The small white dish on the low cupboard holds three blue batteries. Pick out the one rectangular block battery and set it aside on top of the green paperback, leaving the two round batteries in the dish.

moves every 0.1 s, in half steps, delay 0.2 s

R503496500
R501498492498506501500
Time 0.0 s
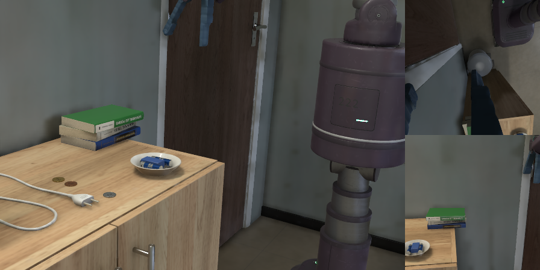C517 R505544655500600500587500451116e547425647

R496500478498514501500
R491502450498530504500
R483506419495550506500
R481508395490564507500
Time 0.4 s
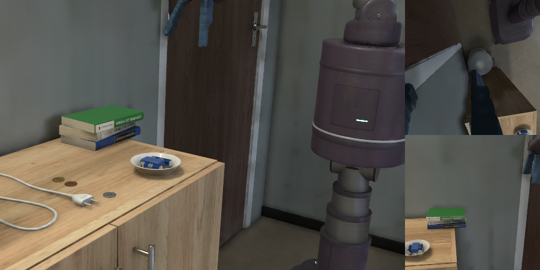C517 R503545649498600499580501441116e547426643

R477508383487574507500
R475508380485576506500
R472510377483576507490e497516418
R472512377482576506500
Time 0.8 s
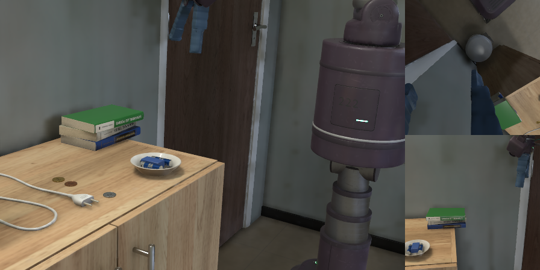C517 R498547628493600495545499411116e546427630

R474510378481574504479
R472510377478576504500
R472512377477576502488
R472514380474574502500
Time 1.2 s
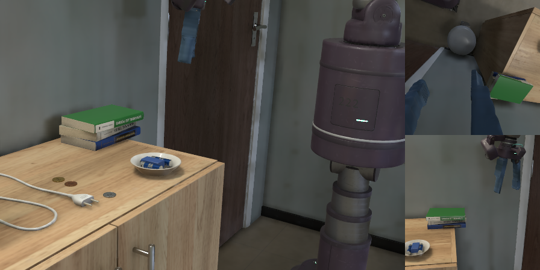C517 R492550600486598489489488401095e545431611

R472516377474574502487
R474518378473574500500
R472518377472574498488
R471520378470572497500
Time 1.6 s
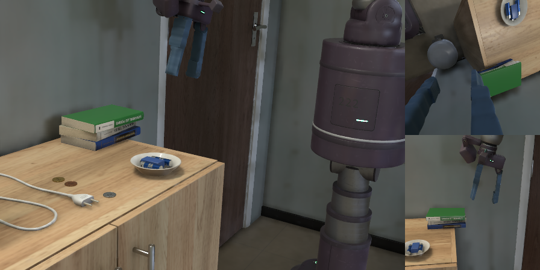C517 R486555574479596483438473426072e546438595

R471524378468572496487
R470528381466570497500
R474530386466568495500
R475536387465566493500
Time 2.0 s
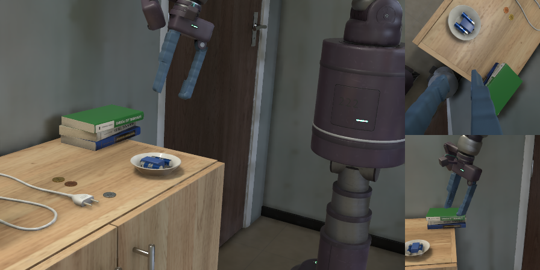C517 R480561547472593478409467477050e546449580

R475542394465562493500
R480546408468554493500
R485546425474540494500
R490538448482524499500
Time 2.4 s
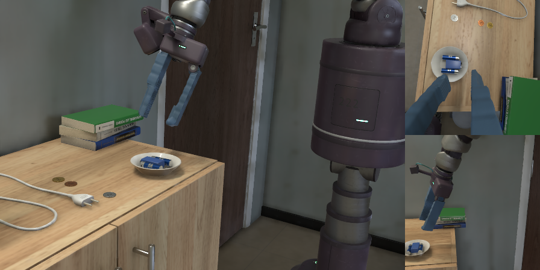C517 R474572522465589472410476536050e541465569

R493524473491512501500
R499512488
hold
R500496503
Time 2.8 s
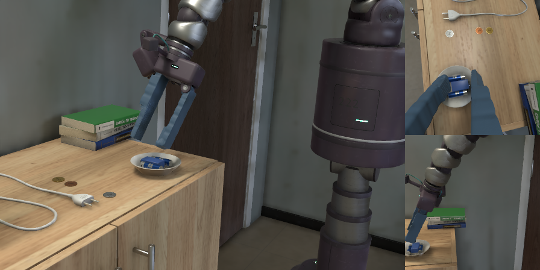C517 R473579514463588470414480548050e538472565

hold
hold
hold
hold
R504494502
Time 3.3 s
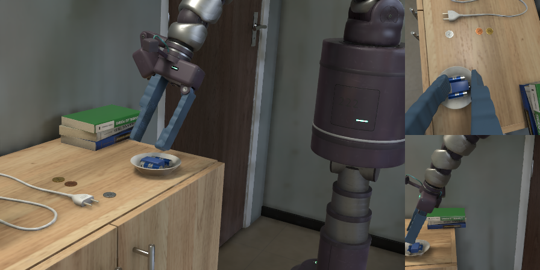C517 R472579514462587469414480548050e538472566

R504492502
hold
hold
hold
R506500501500498500500
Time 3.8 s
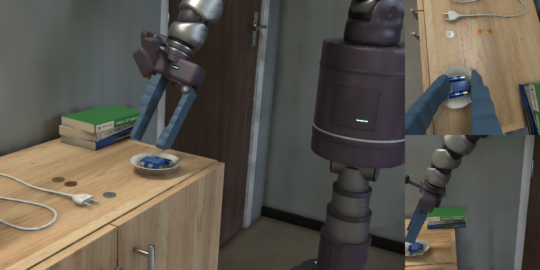C517 R473579514462587469414480548050e538472566

R510506500
R510516500498498501500
R510522500498496501500
R506524501
R506524501500498500500
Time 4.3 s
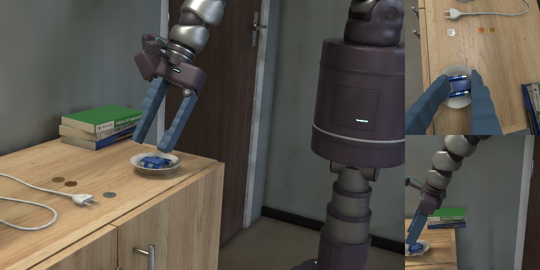C517 R474582514463587468414480547050e538475566

R506522501
R506516501
R504508499
R503502500
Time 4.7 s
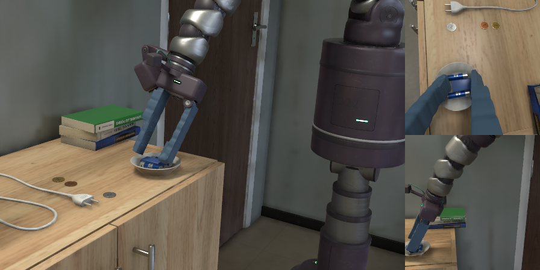C517 R474588514463587468413480545050e537479566

hold
hold
R501494502500500500485
hold
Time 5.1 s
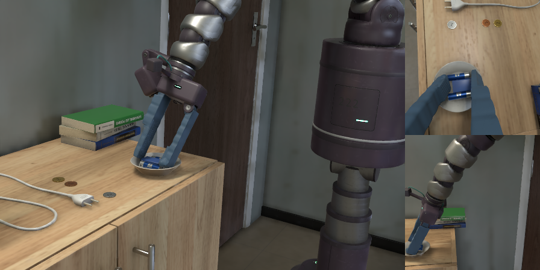C517 R474589514463587468413480545050e537479565

hold
hold
R502492503
R502484503
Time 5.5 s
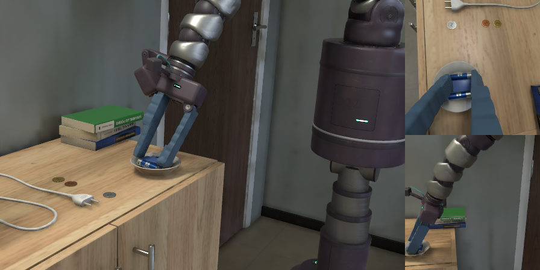C517 R474589514464587468413480545044e537479566

R501468502
R501446502
R500432507
R495424514
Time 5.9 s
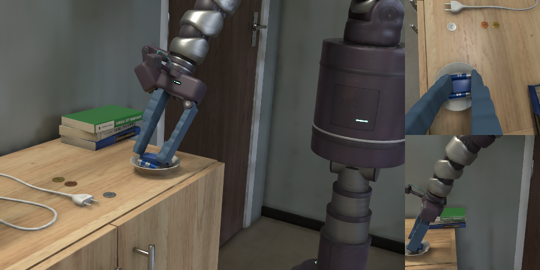C517 R474586514463587468413480545043e537477566

R489432515
R490456517
R494478512
R497488507
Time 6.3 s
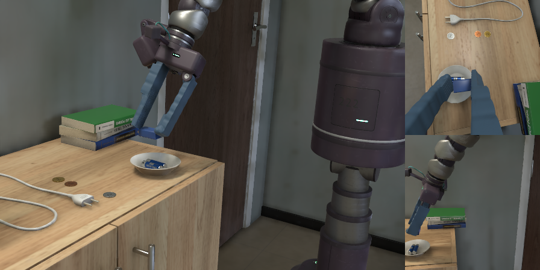C517 R473571516463587468413480545043e540466568

hold
hold
hold
hold
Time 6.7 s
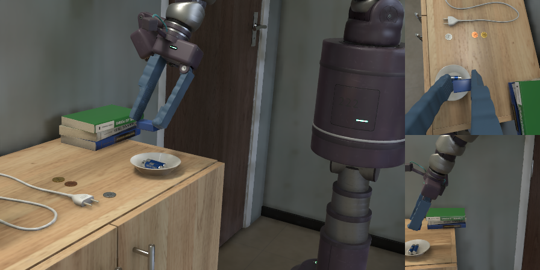C517 R471569518464587468413480545043e539464569

Re496494495
hold
Re496492491
R504496502
hold
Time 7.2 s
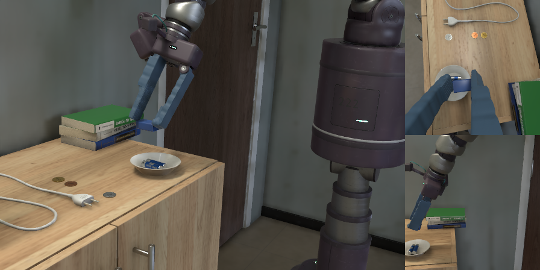C517 R471569518463587467413480545043e538463569

R513494501
hold
R500496500
Re492498496
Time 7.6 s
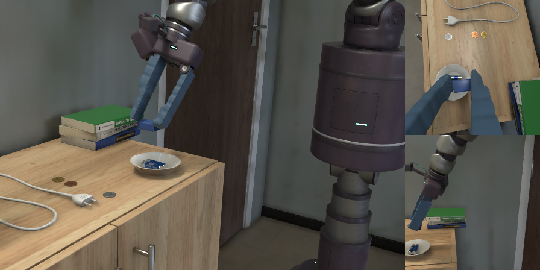C517 R471569518463587468413480545043e537462569

Re493496497
R503496500
hold
R504498502501500502500
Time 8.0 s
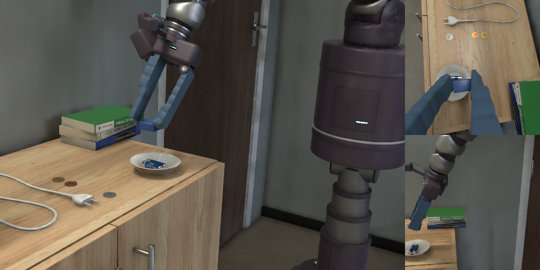C517 R471569518464587467413481545043e537461569

Re497504507
R503494500e496506508
Re495508511
Re498510514
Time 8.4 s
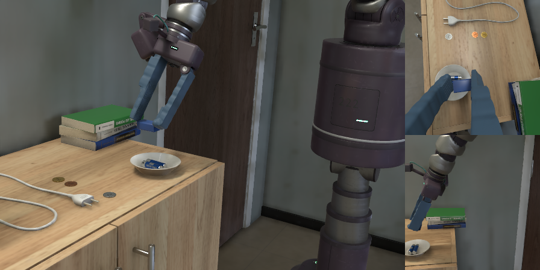C517 R471569518463587468413480545043e537461568

Re499514516
Re502516516
Re497506510
Re497506510
R502494499e497506510
Re497506510
Re526542518
hold
R521510502499498496500e512516499
R534524510498502494500
R498494528499512498500
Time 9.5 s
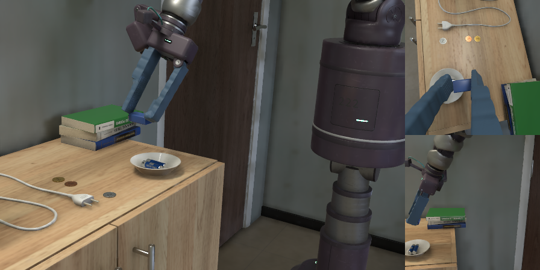C517 R467565519461587470414478547043e538462568

R473474554502522496500
R461476573502528496500e521546536
R458480578502532499500e527554530
R458518637509546496500
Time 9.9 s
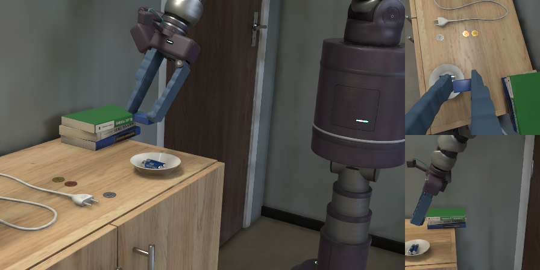C517 R466564525460587472419481555043e537458571

R454570719514564492500
R449612784519578489500
R447638830525588487500
R444652859528596487500
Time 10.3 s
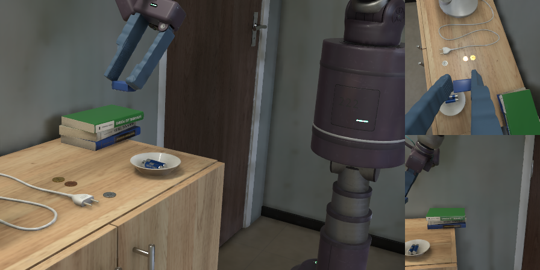C517 R458545511457583464419483557043e535453570

R444648862529596489500
R445626834528588494500
R456588757522564499500
R472546629512530503500
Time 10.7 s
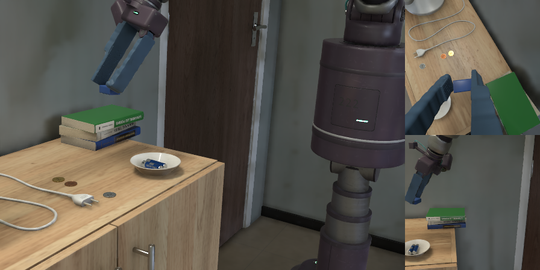C517 R447560543454587482444487581043e535473577

R487530527507508503500
R497528500
R500516500
R502504503
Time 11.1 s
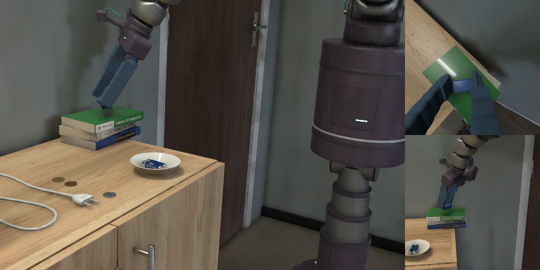C517 R441572570451587500463480591043e533482578

hold
hold
R503496498
hold
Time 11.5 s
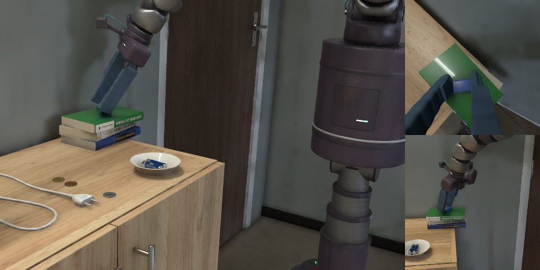C517 R441574570451587500463480591043e533482579

R503496500
R503496500500500500510
R503494500500500500503
R503494500500500500504
R503494500
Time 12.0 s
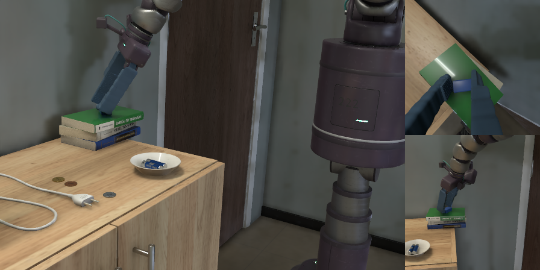C517 R441574570451587500463480591052e533482579

hold
hold
R501494502
R502484503
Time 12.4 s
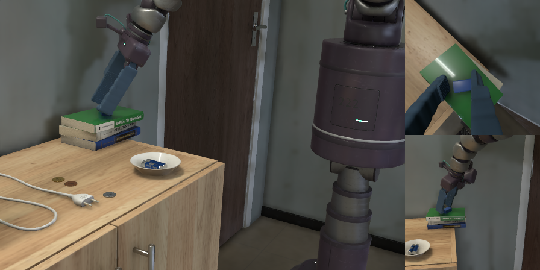C517 R441574570451587500463480591052e533482579

R504472505498500501511
R509444506
R516420508500500500522
R524424510e525454507
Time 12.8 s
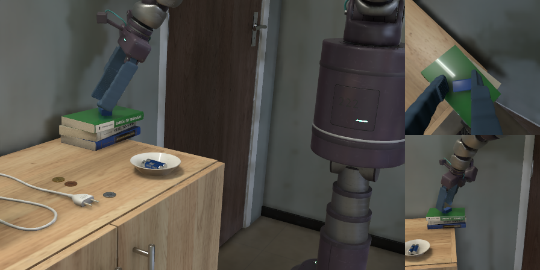C517 R441568571451587499463480591063e535478580

R527444507e522454514
R527454507e516446528
R522462506502500499500e506454525
R514476502e502474513
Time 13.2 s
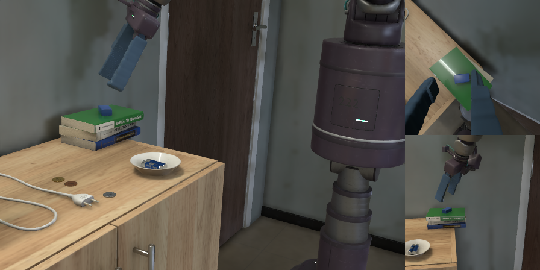C517 R446555573451587499463480591076e540467584

Re500492503
R502496503
hold
hold
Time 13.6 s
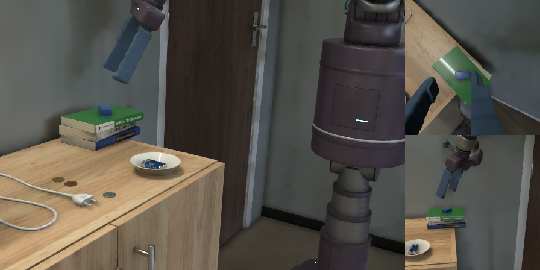C517 R448553573451587499463480591076e541464586

hold
hold
hold
hold
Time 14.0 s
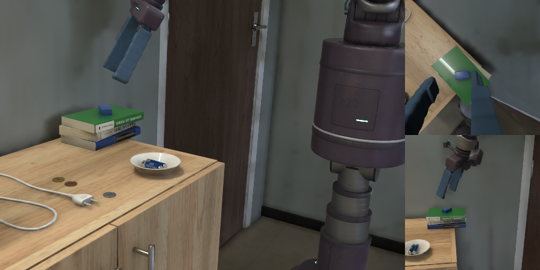C517 R448553573451587499463480591076e540464586

hold
hold
hold
hold
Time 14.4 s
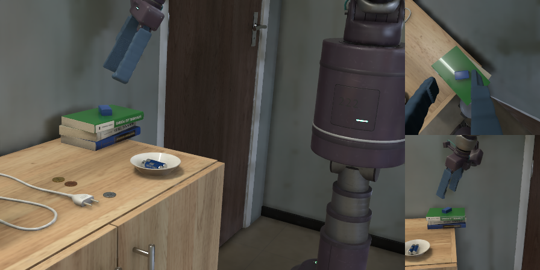C517 R448553573451587499463480591076e540464586

hold
hold
hold
hold
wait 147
done
